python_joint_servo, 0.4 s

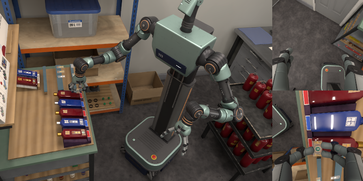R joints 15 27 90 24 -99 29, 507 -413 107, 10 -6 -99, 86 -50 12, 15, tips 0 -17 130, 12 16 130, -12 15 130. L joints -10 41 137 32 -92 119, 421 310 212, 43 0 -90, 0 -100 0, 126, tips 0 75 145, 12 -74 147, -12 -74 147. Torso joints 785. Base. Camera 1190 548 1331, -58 -41 -71, -68 73 13
right.servo_j([0.254, 0.477, 1.574, 0.413, -1.728, 0.513])
right.gripper.move(0.015)
right.move_thumb(0.000, -0.017, 0.130)
right.move_index(0.012, 0.016, 0.130)
right.move_middle(-0.012, 0.015, 0.130)
left.servo_j([-0.181, 0.712, 2.389, 0.556, -1.614, 2.072])
left.gripper.move(0.126)
left.move_thumb(0.000, 0.075, 0.145)
left.move_index(0.012, -0.074, 0.147)
left.move_middle(-0.012, -0.074, 0.147)
torso.move(0.785)
base.move(0.000, 0.000, 0.000)

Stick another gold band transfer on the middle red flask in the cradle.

right.servo_j([0.319, 0.144, 1.550, 0.017, -1.644, 0.491])
right.gripper.move(0.014)
right.move_thumb(0.000, -0.016, 0.129)
left.servo_j([-0.182, 0.713, 2.390, 0.557, -1.613, 2.073])
